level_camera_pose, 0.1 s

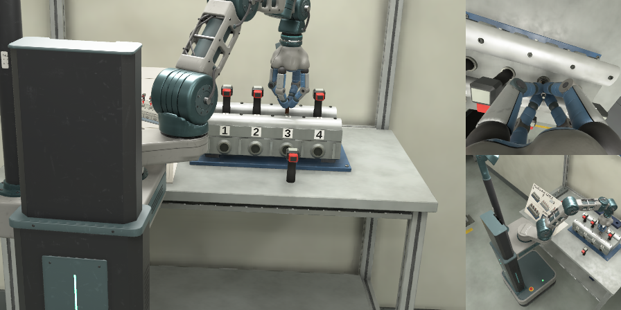R 171 497 1867, 0 100 0, 86 0 -51, 3, tips 0 -10 156, 11 0 157, 0 12 156, -12 0 156. Base. Camera 660, 1 33 94, 100 -4 0
R543624717500600500586500449003t500500500i500500500m500500500r500500500 B500500500

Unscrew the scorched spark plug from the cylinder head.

R543624717500600500600500495000t500528480i458500463m500460465r540500465
